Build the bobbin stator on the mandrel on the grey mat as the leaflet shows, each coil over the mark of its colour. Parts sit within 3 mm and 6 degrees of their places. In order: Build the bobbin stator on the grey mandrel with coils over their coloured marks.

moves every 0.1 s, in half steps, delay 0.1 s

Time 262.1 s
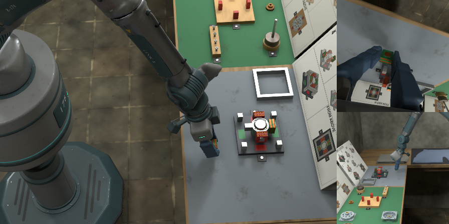C556 R523784418527596497498504600028e451646439

R571484560505500503500
R556504547508500506500
R539516533507498505500
R519518516
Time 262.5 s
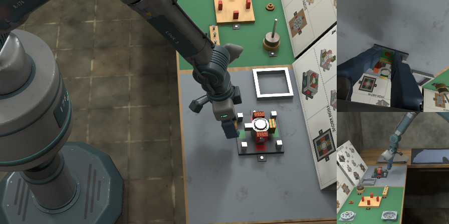C556 R536783429524597499498502600028e457652444

R505512506
hold
R497500500
hold
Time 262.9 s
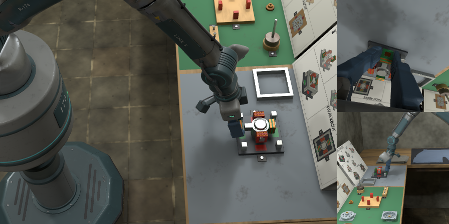C556 R538785430524597500497501600028e458653443

hold
hold
R500498503500502500500
R503498503
R505496503
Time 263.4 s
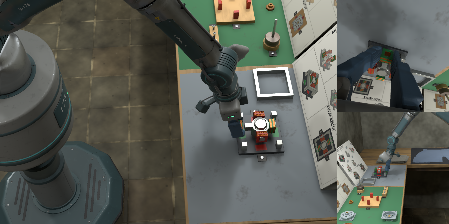C556 R538786430524597500498501600028e459654444

R506496500
R506496500
R507498502
R510498502
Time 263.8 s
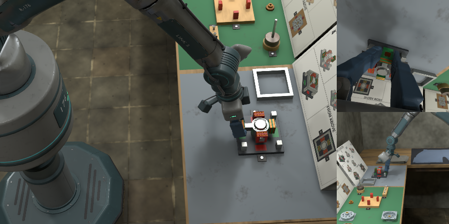C556 R540785430523597500498501600028e459654444

R510498502
R513496500
R514496501
R511498501
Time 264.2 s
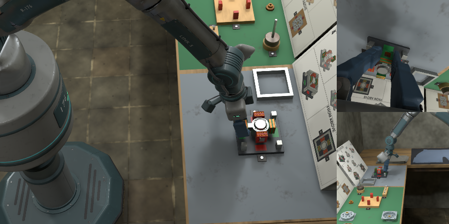C556 R543785430523597500498501600028e461656444

R508498501499498498500
hold
R501496502
hold
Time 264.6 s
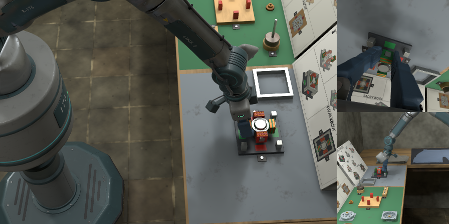C556 R545785430524597500497501600028e461657444

hold
hold
R497498500500500500510
R497498500500500500509
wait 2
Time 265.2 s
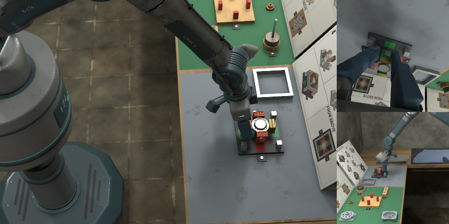C556 R545785430524597500497501600037e461657444

hold
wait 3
R497496505
R497494508
R498488507
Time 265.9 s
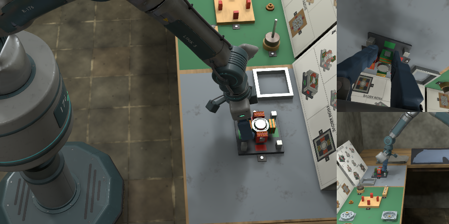C556 R544785431524597500497501600037e461656444

R498480504
R501460507500498500500
R505444515499492498479
R508452522496480495500
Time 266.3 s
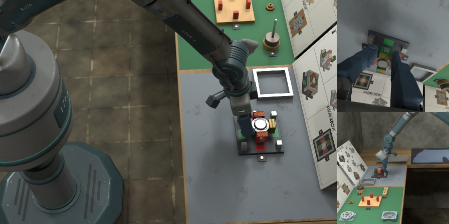C556 R545779432524597500495501600035e459653445

R508476528493470495500
R509494529490464495500
R511496528488462495500
R508496525486462493500
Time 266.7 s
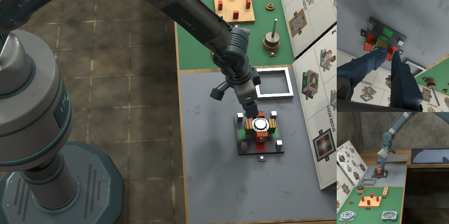C556 R547776438527596500472508596016e458651448

R507496523485464495500
R507498523485464497500
R508500525484464500500
R507500523483466502500
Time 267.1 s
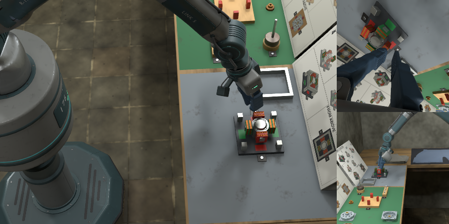C556 R549776442530595497449519584016e458651452

R506500522479466503500
R506500519477468504500
R506502522477468507500
R506502519477470510500
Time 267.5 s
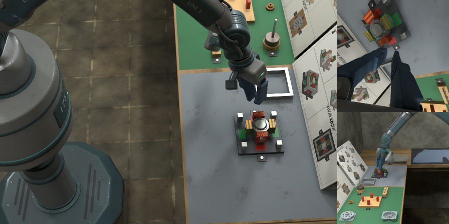C556 R551777446528595489431528567016e460653456

R506502519475470511500
R503502516476472512500
R502504517475474514500
R502502514475476517500
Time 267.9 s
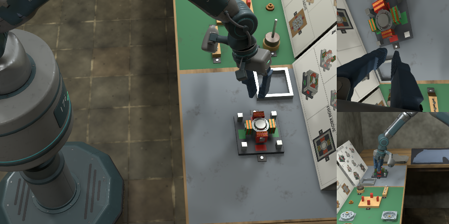C556 R552778450523595478417531546016e462657462

R503502516473474518500
R503504513475476519500
R502504514475476519500
R502504514475478519500
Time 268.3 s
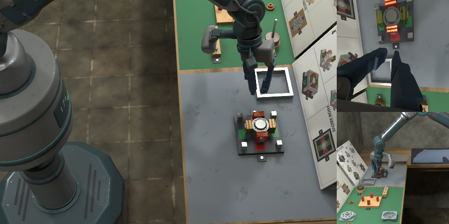C556 R553779452516593467408526528016e465661467

R500504513476478521500
R502504511476480524500
R501504510476480524500
R500506513476480524500
